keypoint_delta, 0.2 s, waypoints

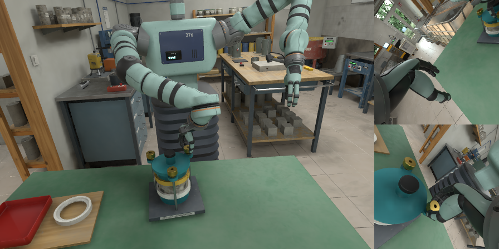R -23 397 669, 1 100 1, -51 0 86, 22, tips 14 22 104, 20 56 105, 5 56 104. L 327 271 735, 0 100 0, 18 0 98, 55, tips 13 -5 105, 20 -73 106, 5 -73 105. Base. Camera 574, -3 42 91, 100 7 0

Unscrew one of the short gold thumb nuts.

R501498501503500531492500465t499519494i499493498m500495498 L499500501498499495500499503t500500500i500500500m500499500 B500501500
